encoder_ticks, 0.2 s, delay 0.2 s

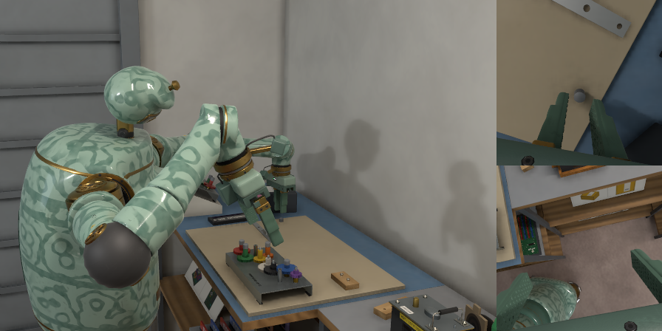R joints 112 75 -62 131 146 -122 81, 399 -293 316, 39 14 -91, 34 -94 0, 110. L joints 80 71 -72 65 117 -104 -124, 489 592 62, 0 0 -100, -50 86 0, 25. Torso joints 269. Base. Camera 363 -1293 680, 1 97 -24, 100 -1 0
3326,2900,1346,3536,3708,660,2970,110,2961,2858,1229,2788,3384,863,635,25,269,0,0,2048

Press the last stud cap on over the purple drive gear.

3326,2900,1346,3536,3708,660,2971,110,2956,2852,1229,2778,3376,874,627,25,269,0,0,2048
